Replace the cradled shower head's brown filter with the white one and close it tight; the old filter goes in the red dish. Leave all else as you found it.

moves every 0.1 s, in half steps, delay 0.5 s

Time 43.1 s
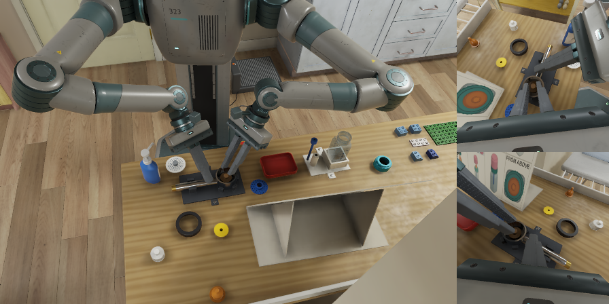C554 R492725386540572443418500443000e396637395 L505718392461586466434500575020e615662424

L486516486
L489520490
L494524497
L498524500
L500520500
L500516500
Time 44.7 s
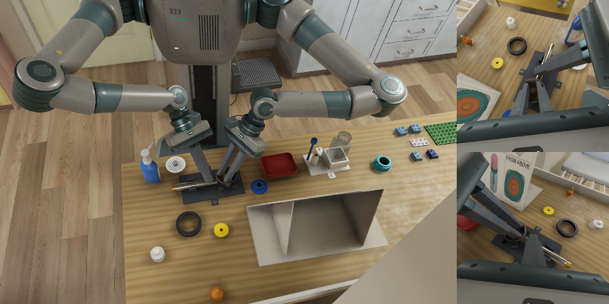C554 R492725386540572443418500443000e396637395 L502724389461586466435500576014e612667423

L500494500
L500490500
L500484500
L498482500
L498482500
L498482500
hold
L500492500
hold
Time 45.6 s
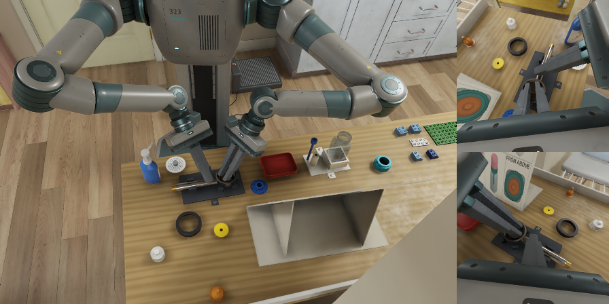C554 R492725386540572443418500443000e396637395 L502724389461585466435500576013e612667423

hold
hold
hold
hold
hold
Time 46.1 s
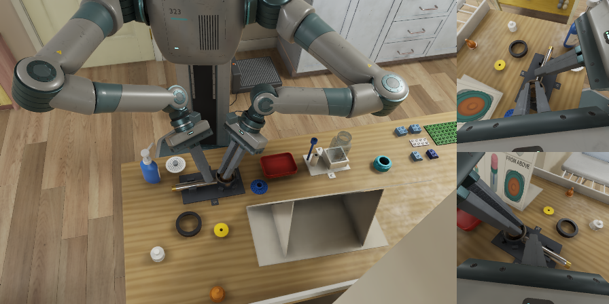C554 R492725386540572443418500443000e396637395 L502721389461585466435500576013e612665422

L500500498
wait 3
L500474500e497476493
L500452500502498498500
L506440501507486497500
L512448502513472496500
L522460501517460495500
R497526504 L530470501519454495500
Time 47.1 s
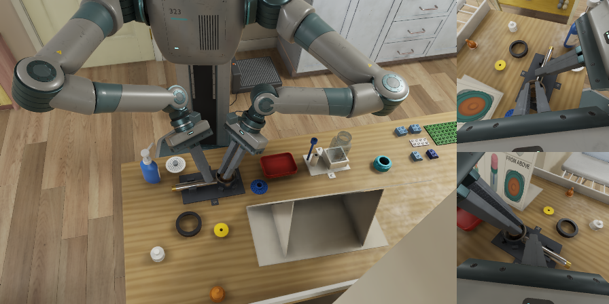C554 R492725386540572443418500443000e396637395 L502721389461585466435500576013e613665422

R497512504 L536478502517452495500
R497494504 L540484502517452495500
R497468504e501458504 L542488505515450494500
R496440499504504503500e499436508 L543490507513450494500
R488404486502508502500e489404517 L543490509511450494500e491480493
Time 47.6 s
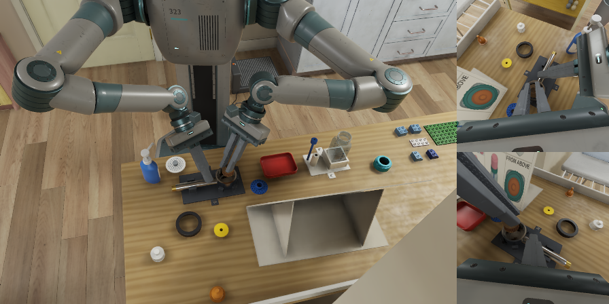C554 R492725386540572443418500443000e396637395 L504711389467588466425497566013e611658419

R473390465502514502500e474390526 L543494511509450493500
R454398432504518501500e454400535 L545496509509448493500
R438422405504522501532e438422537 L543500509507448493500
R425456385504522501500e432456534 L543500509507448493500
R418484376502524500500e435482526 L543502509505448491500
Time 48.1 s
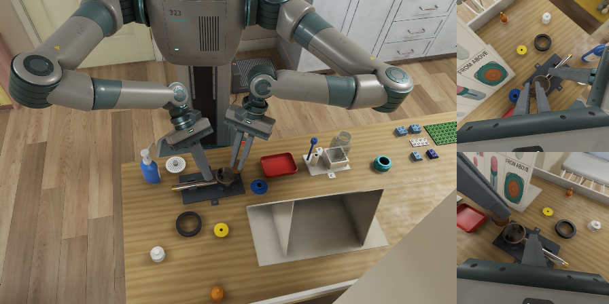C554 R492720386538574445418500443000e396633396 L512709389481593467407494537013e609655417

R417510372502524500500e447510516 L545502511503448492500
R417524372500524500500e456522509 L545502513503448492500
R418542374500522500500e469538501 L545504513501448492500
R420552378500522502500e478544497 L545506513499450492500e493488493
R423562385500522502500e487552492 L545506513497450491500e493474495
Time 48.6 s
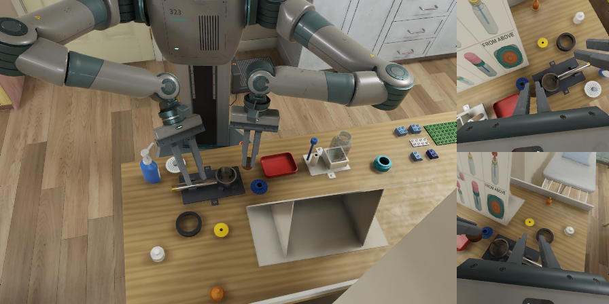C554 R482705371530576442411500454032e388616402 L521708391496595469400497504013e608652416

R429566396500522500500e494556489 L544508515497450491500e493462493
R444560416498518500500e500552488 L544508517495448491500e493456493
R457550439498514500500 L544510519495448491500e489454492
R475532464 L543510521493448491500e489458492
L543512521491450491500e489460492
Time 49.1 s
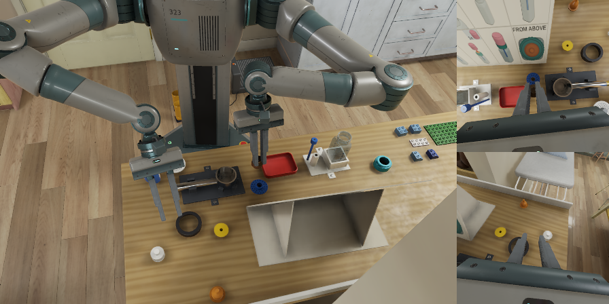C554 R467711346521576439405500468032e379619404 L530709393511595471405502470013e607651415

L543514523489450490500e485464492
L543518525488450488500e484466487
L542520529488450488500e478470484
R498498502 L539522534488452488500e476484484
L534524540485454490500e474486482
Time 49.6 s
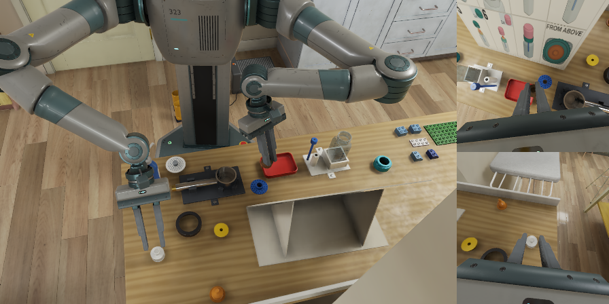C554 R457721332515576437403500478032e378627402 L538711396526593474421505439013e605643414

L528524543487460492500e472492484
L521520536489468492500e472496484
L512518528493478495500e478506486
L505514517e485510492
L502508510e495504495
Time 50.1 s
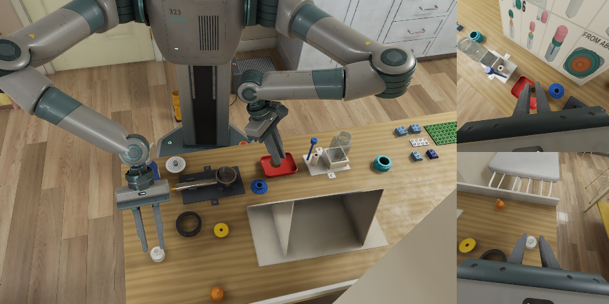C554 R457721331515576437402500478032e379628402 L546715401540589478445504417013e602636412

Le498506500
hold
hold
hold
R505506493 L499506504
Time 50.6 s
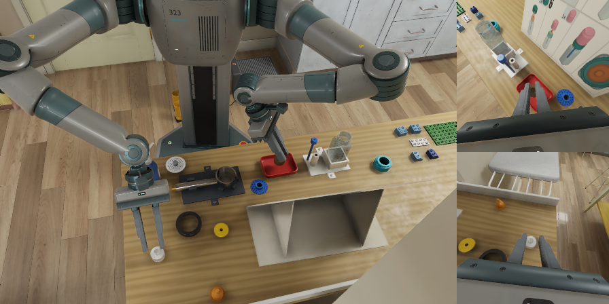C554 R457722331515576437402500478032e378628402 L550719406547586480461501408013e598636409

R510516485 L501516506
R510524485 L501528506
R507524491 L501536504
R503520496500500500500 L500532502
R500516502 L500524502
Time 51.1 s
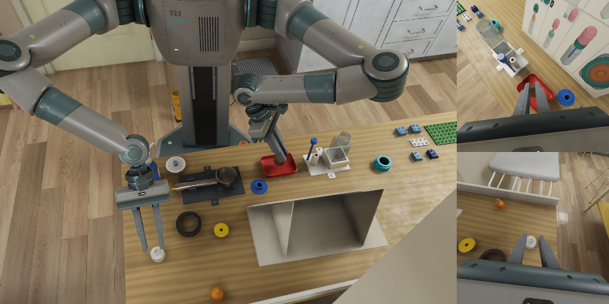C554 R457722331515576437402500478032e378628402 L550720406547586480461500408013e598637409

L500514502
R498506502500500500468 L500508502498500500514
R498502502
hold
hold
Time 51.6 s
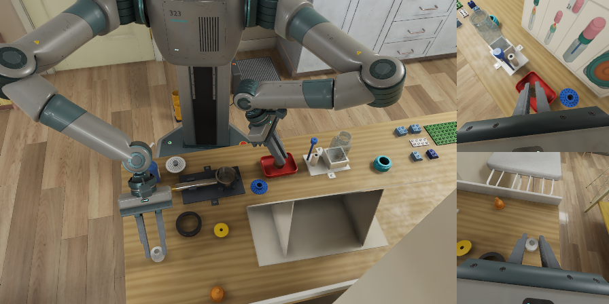C554 R458726329514576437402500478032e381632401 L550725407547586480461501408013e597641408

hold
hold
L498496502
L496478497502502500500e502476500
R500496502 L494462487504510503500
R503476507502496500500 L485460453507532507500
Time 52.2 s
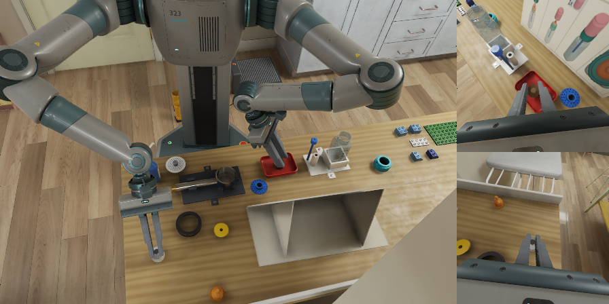C554 R458727329514576437402500478013e381633400 L550727407548586480461500408027e597643408

R511452518502490500500e497462508 L474474423512558514500
R531434547502480502500e496442512 L465490412513584518500e561472550
R552428579504470503500e498434514 L464500418513600518510e572482560
R570438608504464503500e502440512 L464506432507608517500e577492565
R580450622504460501500e507450509 L466512444501612516500e580504573
R585466631504458501500e512464504 L467516454494614513500e579514577
R588476633504456501500e518474501 L465518462488614510500e581518577
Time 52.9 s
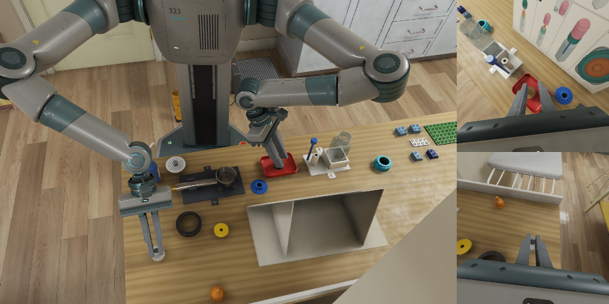C554 R459725330515577438403500476013e380631401 L548722402542588477450502414027e600637410

R588482637502456500500e523484495 L466518472480614509500e572524582
R588488637502456500500e528490492 L464516484475610506500e570526582
R588492639500456498500e532500489 L463512502469604505500e565526579
R588496637498458498500e541508484 L461506518465596505500e559534576
R583502632499460496500e541516482 L463498529469578503500e550540571
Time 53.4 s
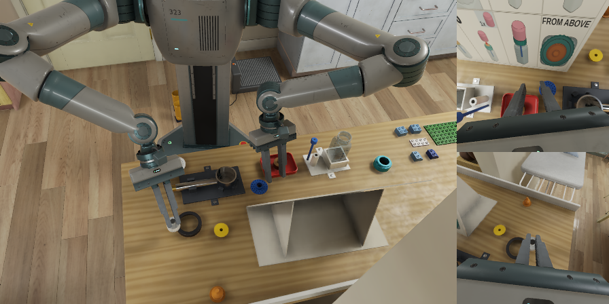C554 R471714348528578444410500455013e380620403 L542724388512593464406498465037e614635422

R576506621499462496500e544522480 L469494532473560502500
R561506599499468496500e537524484 L478492523482538501500
R547506576499476496500e528522486
R527506547498486498500
R512502526498492498500
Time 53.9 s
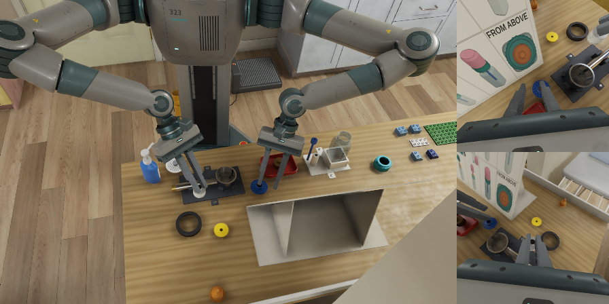C554 R488711374542578454427500432013e386617402 L535727385478586454407495536037e627640437

hold
hold
hold
hold
hold
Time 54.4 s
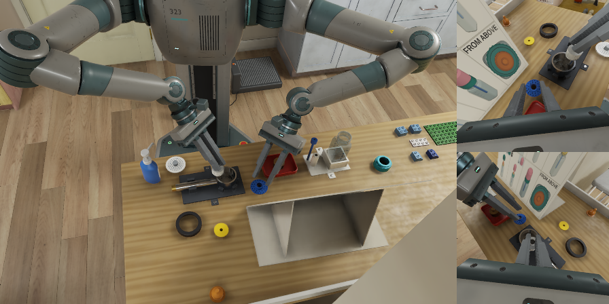C554 R500713391552577462441500419013e393621398 L531726388464580452420500560037e632644444

hold
L497498504
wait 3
R500498502
R502500498
R507502497
R511502496
R513502496
R513502496
R513502496
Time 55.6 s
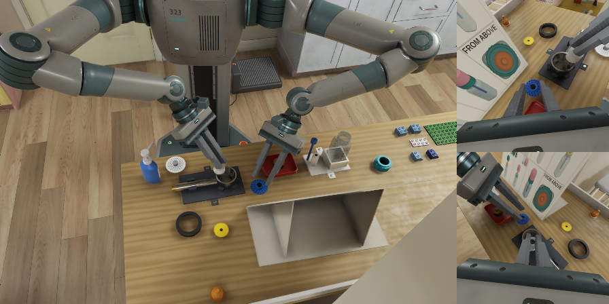C554 R501713393553576463443500418013e393622398 L531727389464580452420500560037e632644444

R511502494
R511502494
R509504493
R509506495e515500496
R509508495e515502496
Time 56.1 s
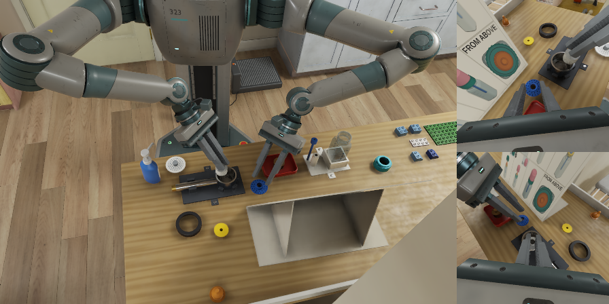C554 R503714392553576463443500418013e395623398 L531727389464580452420500560037e632644444

R507510497e513504496
R504512499e509510497
R502514500e505514497
R500514500e503516496
R500514502e501518496
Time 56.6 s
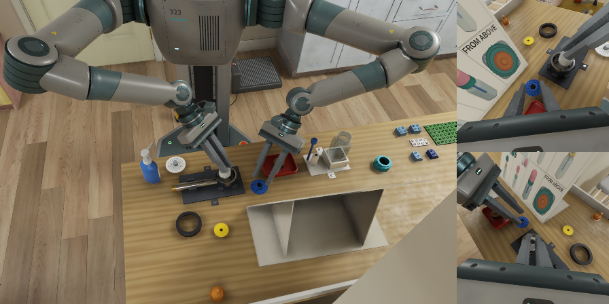C554 R506715391553576463443500418013e397624397 L531727389464580452420500560037e632644444

R498514502
R498516502
R498514502
R498514502
R498514502
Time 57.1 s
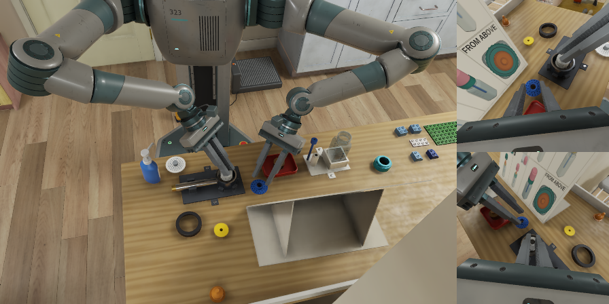C554 R507717390553576463443500418013e399625396 L531727389464580452420500560037e632644444

R498514502
R498514502
R498514502
R498514502
R500514502
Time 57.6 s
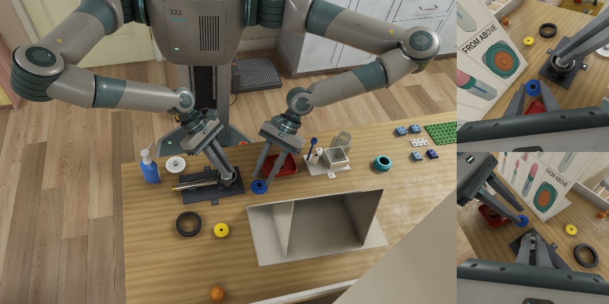C554 R507720390553576463443500418013e399629396 L531727389464580452420500560037e632644444

R500516502
R500516502
R500522502e507514497
R499526504e507518497
R500500502
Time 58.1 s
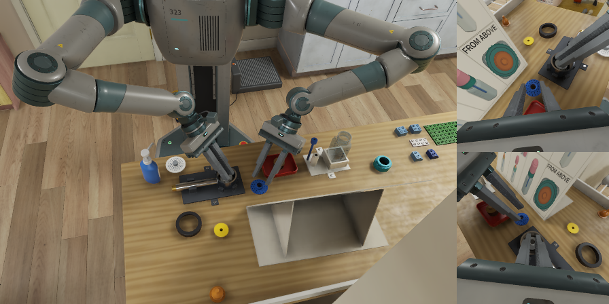C554 R507723390553576463443500418013e399632395 L531727389464580452420500560037e632644444

hold
hold
hold
hold
hold
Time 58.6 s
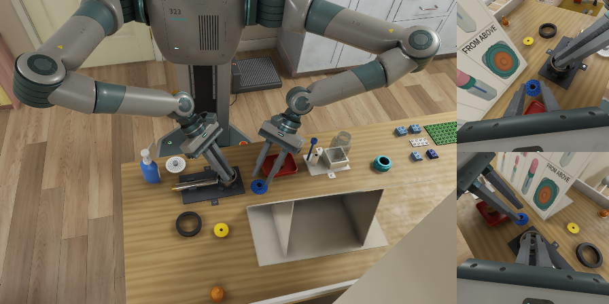C554 R507724390554575463443500418013e398633395 L531726389464580452420500560037e632644444

hold
R500506502
R499510504
R497516504
R498520502
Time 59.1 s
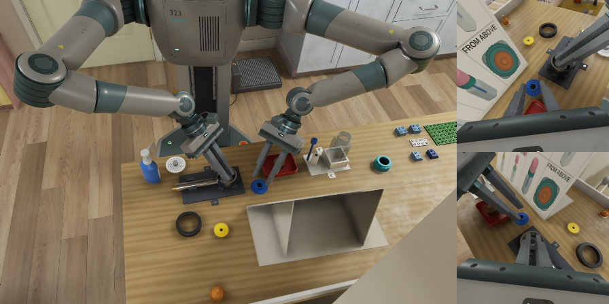C554 R507724390553576463443500418013e399633395 L531727389464580452420500560037e632644444

R499524504
R499530504
R499534504
R499540504
R500500502502500502500
Re510486500
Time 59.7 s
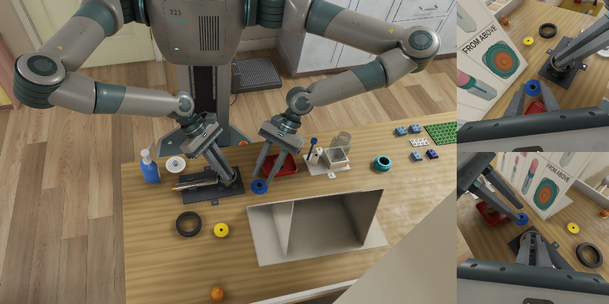C554 R507724390554575462443500418013e398634395 L531726389464580452420500560037e632644444

hold
R500500502
hold
hold
R500502502502500502500
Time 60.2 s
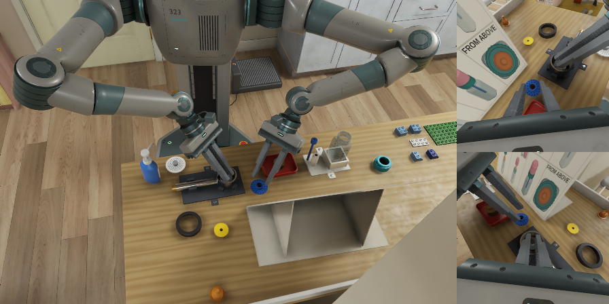C554 R507724390555575462443500418013e397636395 L531727389464580452420500560037e632644444

R499508504
R499512504
R499518504
R499522504
R499528504
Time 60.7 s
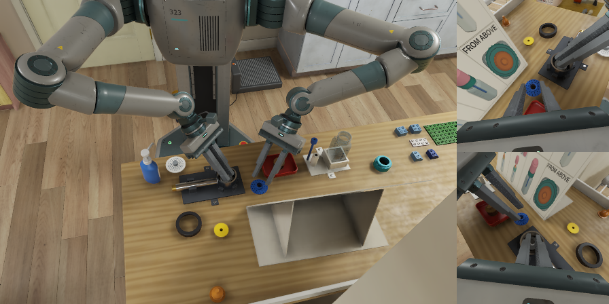C554 R507724390553576463443500418013e398633395 L531726389464580452420500560037e632644444

R499532504
R499538504
R499542504
R499548504
R500500500502500500500e502496500
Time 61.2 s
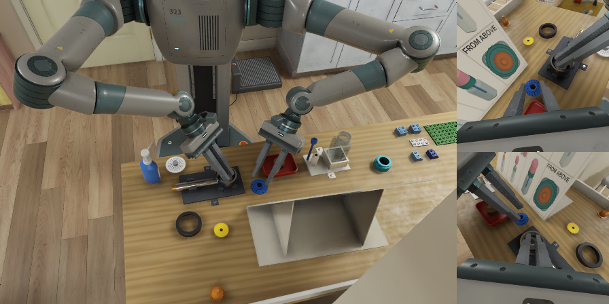C554 R507724390554575462443500418013e398634395 L531726389464580452420500560037e632644444

R500500500504500503500e506490501
Re510484500
R500500502
hold
hold
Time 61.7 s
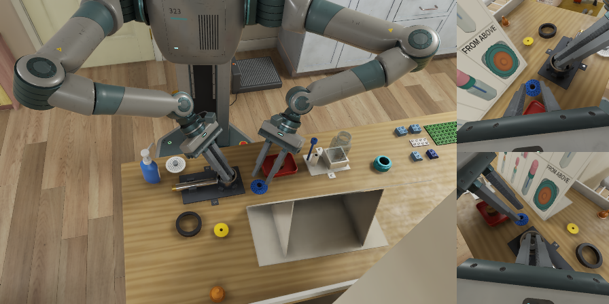C554 R507724390555574461443499418013e397636395 L531726389464580452420500560037e632644444

R500502502502500502500
R499506504
R499510504
R499516504
R499520504
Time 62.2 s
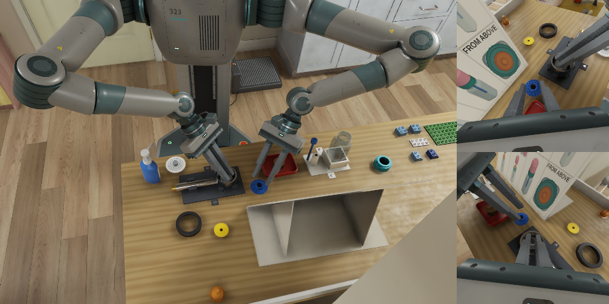C554 R507724390554576463443500418013e398634395 L531726389464580452420500560037e632644444

R500526502
R500530502
R500536502
R500540502
R499546504
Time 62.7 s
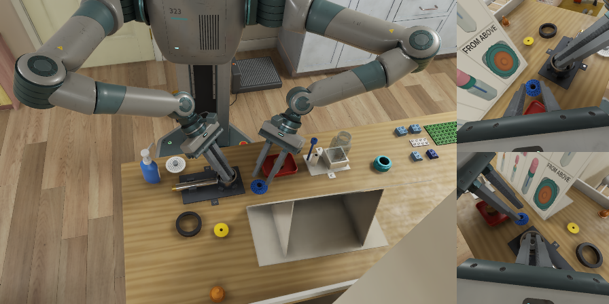C554 R507724390553576463443500418013e398634395 L531726389464580452420500560037e632644444

R499550504
R499556504
R500502500502500502500e508490499
R500502500505500505500e510484500
Re508484499
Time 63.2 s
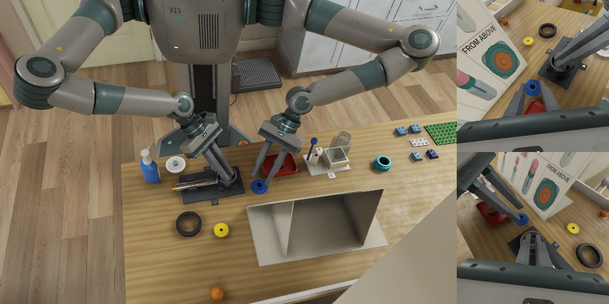C554 R507724390554575462443500418013e397635395 L531726389464580452420500560037e632644444

hold
hold
hold
R498498502
hold
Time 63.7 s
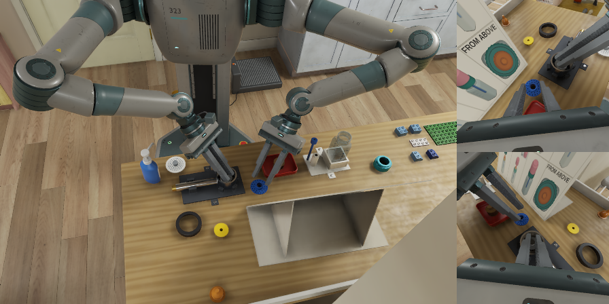C554 R507724390554575463443500418013e396636395 L531727389464580452420500560037e632644444

hold
hold
R497498504500500500510 L493504495
R499498504500500500508 L488508488
L484514485
R500498502 L486514486
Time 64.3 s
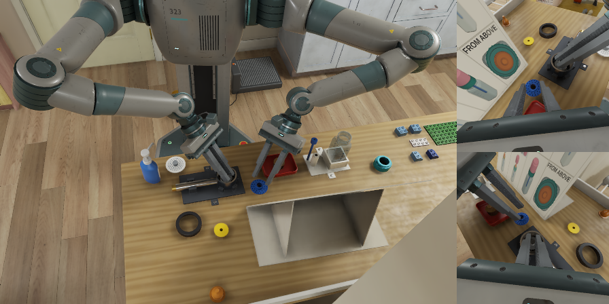C554 R507724390553576463443500418013e397635395 L531726389464580452420500560037e632644444

R498494502 L491512491
R498484502502502502500 L495510495
R493464503504510503500 L498510500
R485446506505522505500e517444505 L498512502
R454448519511550508500e524448504 L498510502
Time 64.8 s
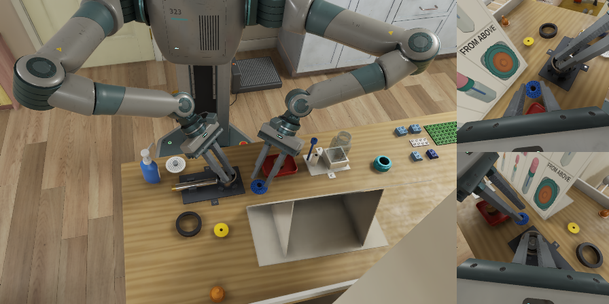C554 R507724390553576463443500418021e397635395 L530727388464580452420500560037e631645442

R420464534517576511500e532462501 L498506502500500500462
R392490546517596511500e543492495
R375512547513608510508e552518488 L498500502
R373530547505612509500e573546485
R375540547499614508500e580562482
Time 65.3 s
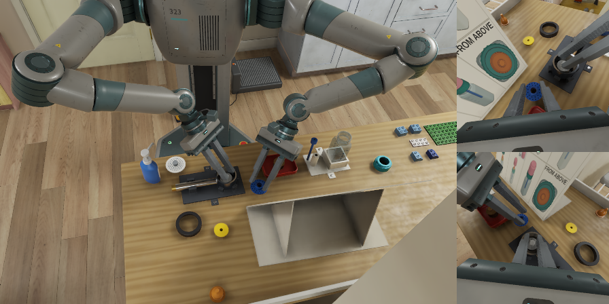C554 R506720390551577462440501420021e398631395 L529730386464580452420500560037e629646440

R379540552491608507500e581578484
R382536554485600506500e575582487 L500496502
R397526553483582503500e568558494 L496474499503504496500
R416516546483562503500e561528497 L490450500505510495500
R444508532490538502500e540506500 L462424508510520487500
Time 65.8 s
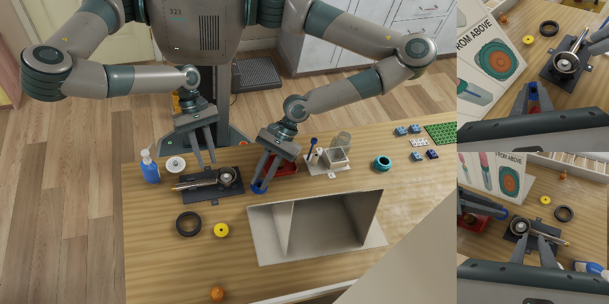C554 R488718397520584449406502467029e406629395 L529731386464580452420500560022e629647440

Re524498500 L432414520515528482500e442398430
L404428534517534480500e412394403
L392452542519534481500e393408394
L402478541517530484500e399436407
L424494535514524488500e418460429
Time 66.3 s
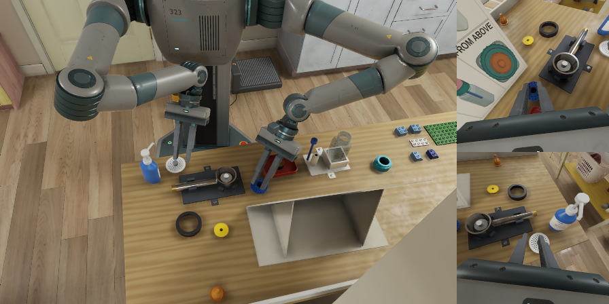C554 R467724406484580443404500527029e419641393 L529729386464581453421500561022e629644440

L452502523e448482455
hold
hold
hold
hold
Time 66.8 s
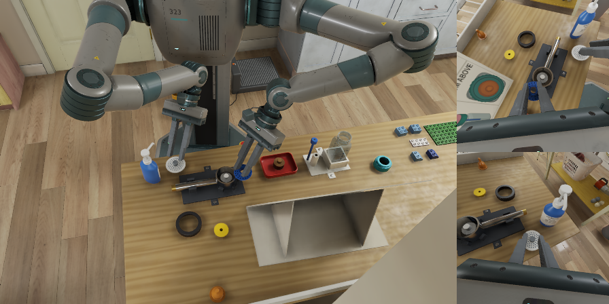C554 R463725408478579442407500536029e423640393 L513717391466589469435501576022e614627424

hold
L498498502
R497500504
R495500503
hold
hold
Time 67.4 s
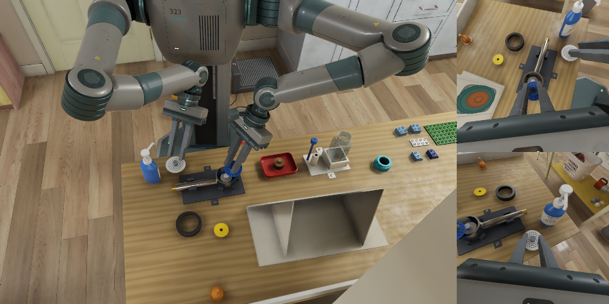C554 R464725408478579442407500536029e423640393 L507717393466591475440500580022e608624418

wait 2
L496498501
L492500499
L488500496
L487502494
L485502492
L485502492
L485500494
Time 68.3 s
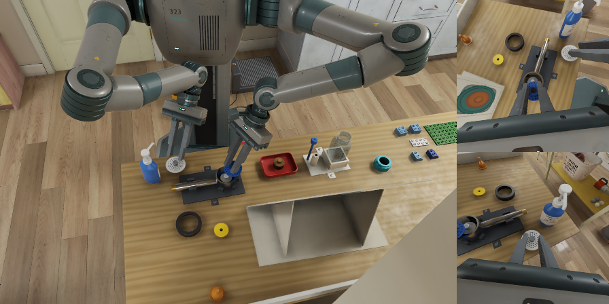C554 R463725408478579442407500536029e422640393 L507717393466591475440500580022e608624418

L485500494
L485502494
L487504494
L487506494
L489508494
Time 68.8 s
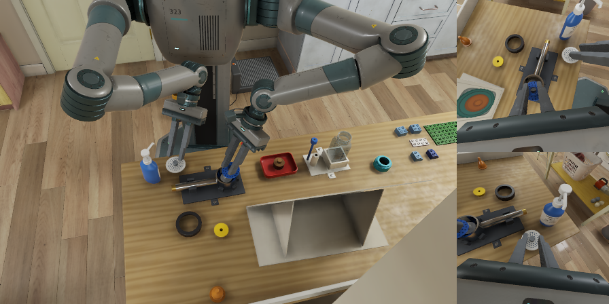C554 R463725408478579442407500536029e422640393 L505718392467591475439500580022e606625417

L490508496
L492508497495500503500
L496506499493500509500
L498504502490500515500e531532519
L499504504487500518500
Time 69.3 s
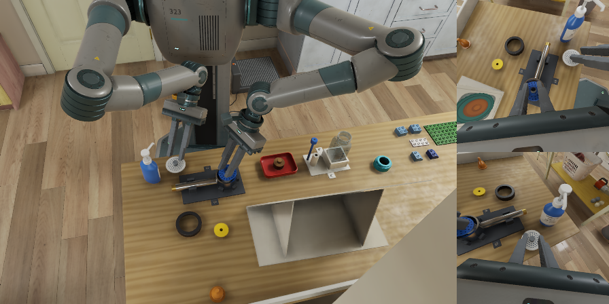C554 R463725408478579442407500536029e423640393 L503719390467591475439500580022e603625414

L501504504485500518500
L501506504485500518500
L501506504487500516500
L499508504490500513500
L499508504493500509500
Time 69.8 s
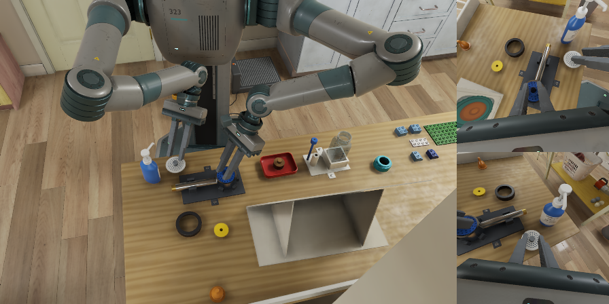C554 R463725408478579442407500536029e423640393 L502720389464589472440500580022e604629415

L500508502
L498508502
L498504502
hold
hold
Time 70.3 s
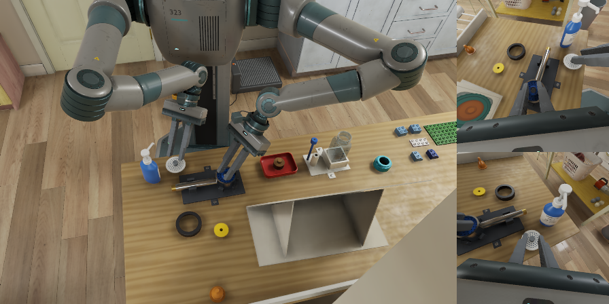C554 R463725408478579442407500536029e422640393 L502722390454581465440500580022e612638420

R497504493 L498502502500500500510
R492508485 L498502502500500500509
R491510480
R491512482 L498498502
R494516489 L498492502
R497520493 L498482502502498500500
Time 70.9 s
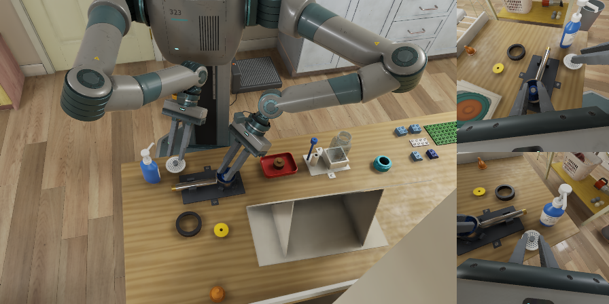C554 R463725408478579442407500536029e422640393 L502723390452580463440500580022e614641421

R498520500 L497466495510490500500e487464492
R498516502 L492454487522476501500e473442482
R498512502 L475456464538452502500e440436454
R498508502498500500471 L458468443552430502540e409442433
L445488427561412499540e383458417
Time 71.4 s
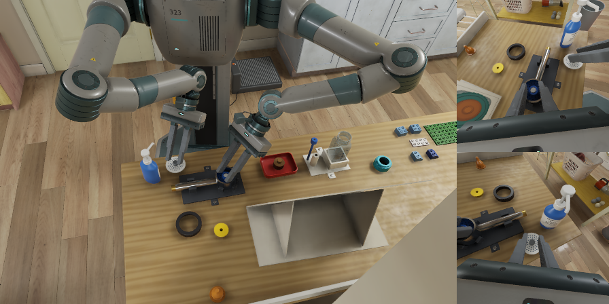C554 R462727405478579442407500536029e419641392 L502723390452580463440500580031e614641421

L438506417563402498539e366476412
L436518415562396493500e359488415
L438526417556392491500e351502420
L439532422551390488500e345510427
R500498500 L439534426545390485500e344516437
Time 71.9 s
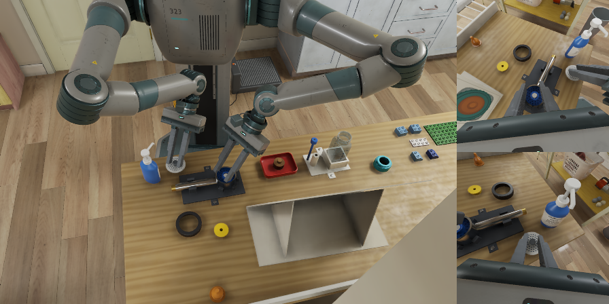C554 R462730405478579442407500536016e419644392 L500717385458585468425488565049e608632416

R507482497502496498500 L440532428539392482500
R518460491504490499500e486450502 L445530435534398479500
R541436484508480499500 L454524446525414480500
R568424482512468500500 L464516460517434482500
R592428480514460500500 L477508476508458489500
